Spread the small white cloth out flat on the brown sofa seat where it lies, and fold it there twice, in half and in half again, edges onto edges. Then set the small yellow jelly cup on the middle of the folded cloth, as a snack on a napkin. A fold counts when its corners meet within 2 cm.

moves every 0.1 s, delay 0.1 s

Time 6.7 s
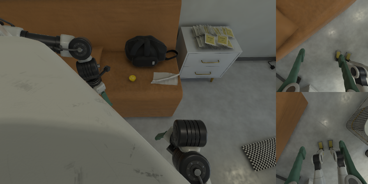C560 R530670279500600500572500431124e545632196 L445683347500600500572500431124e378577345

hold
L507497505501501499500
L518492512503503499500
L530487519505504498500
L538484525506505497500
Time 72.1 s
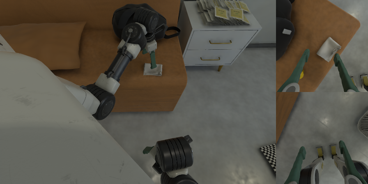C560 R517668265498600499572500431124e533631182 L513653390512599512535507407085e459620310

L529510498491526508460
L524510498492523507460
L517511499494518505460
L510514500497510502466
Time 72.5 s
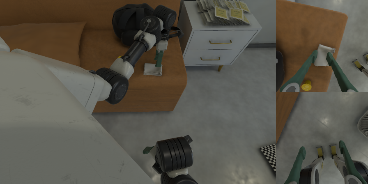C560 R517668265498600499572500431124e533631182 L524658390501600496498496400028e471610321

L505518500
L502520500
L500517499501500500515
L499510496
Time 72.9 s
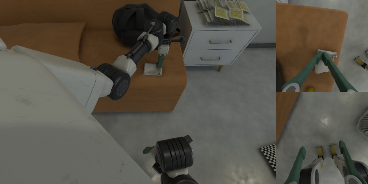C560 R517668265498600499572500431124e533631182 L526665390499600494493494400000e473607323

L500502494500500499528
L500499493
L500499493500500500523
L499499493
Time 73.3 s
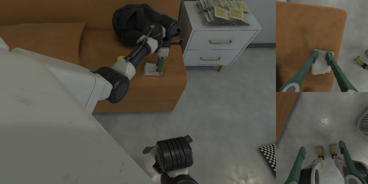C560 R517668265498600499572500431124e533631182 L526666387500600495493495400031e472609321

L499499493500500500518
L499499493
L500498493
L500491496501500500500
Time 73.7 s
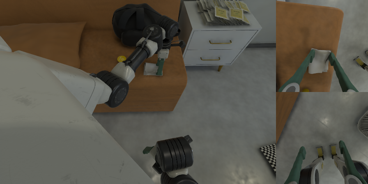C560 R517668265498600499572500431124e533631182 L525666384500600495492495400054e471611318

L499483499502500500490
L492481501503500500460
L485484503504500500460
L476491506505500500464
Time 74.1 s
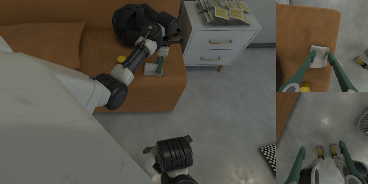C560 R517668265498600499572500431124e532631182 L523659384500600499492499400040e470612316

L471498507505500500500
L473501507504500500500
L481501505503500500500
L490500502
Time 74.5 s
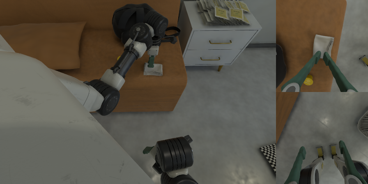C560 R517668265498600499572500431124e533631182 L512658386501600506492506400010e463617313

hold
hold
hold
L500509501499500500500
L500518501498500500500
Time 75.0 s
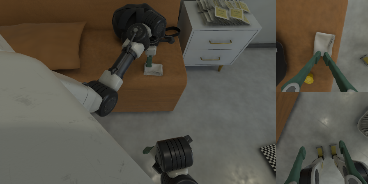C560 R517668265498600499572500431124e533631182 L511658387500600507492507401010e461618313

L500521501498500501500
L500518501498499501500
L500511498499497500500
L499504494500496499500
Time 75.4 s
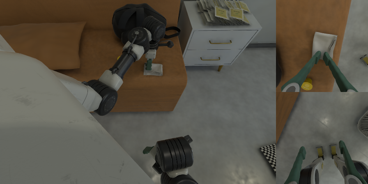C560 R517668265498600499572500431124e533631182 L511666387499600503493503400010e461618314

L499501492500495499500
L499500493500494500500
L499499493500494500500
L499498493501495500500
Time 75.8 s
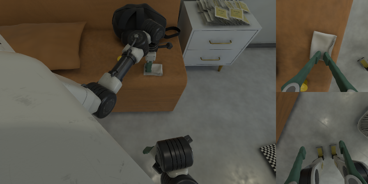C560 R517668265498600499572500431124e533631182 L510667384500600503500503400010e460619311

L500490495503497500500
L500481499506498500540
L498476503507494498500
L496477506505489496540
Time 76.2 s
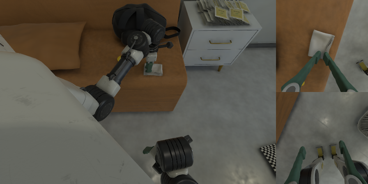C560 R517668265498600499572500431124e533631182 L510662382500600508506508401010e457621309

L494480510504483492540
L492484512504479490540
L491488513503477490540
L491491513503478490540
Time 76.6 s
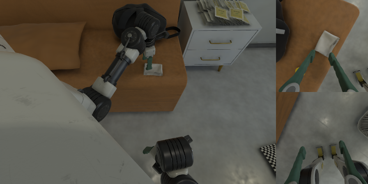C560 R517668265498600499572500431124e533631182 L508653386507598516530514406059e455622308

L493494510503483492540
L496497506502489495537
L498499504501494497500
L499500502500498499500
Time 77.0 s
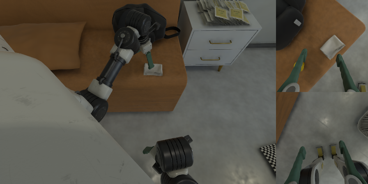C560 R517668265498600499572500431124e533631182 L505650390514596523555512417116e452623306

L500500500
hold
L500501499500501501460
L502503499499506502460
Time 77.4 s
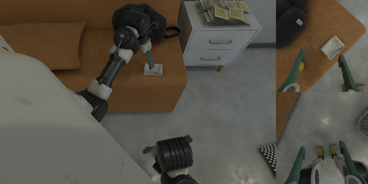C560 R517668265498600499572500431124e533631182 L504650391515596523557511418124e452623306

L505506497498512505460
L507509495497519507460
L508511494497524509460
L508512494496526509460
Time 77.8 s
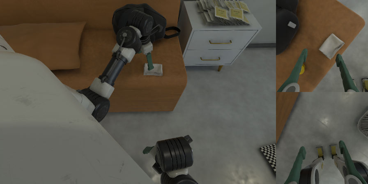C560 R517668265498600499572500431124e533631182 L506653390511598518541512410100e454622308

L508512494496525509460
L507511496497523508460
L505511497497519507460
L503513498496511504468
